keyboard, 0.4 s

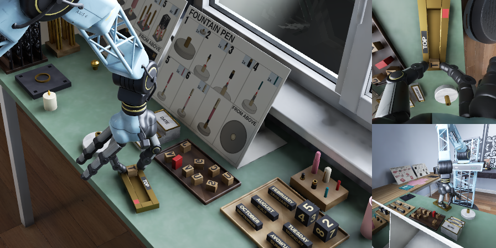R -94 1070 1195, -4 100 -2, -95 -4 -32, 26, tips 0 -25 176, 30 125 156, 0 24 179, -30 125 156. Camera 1113, 3 62 79, 100 -4 0

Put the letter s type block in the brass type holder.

> d8 r29 z6 thumb 0 -2 0 middle 0 1 -1
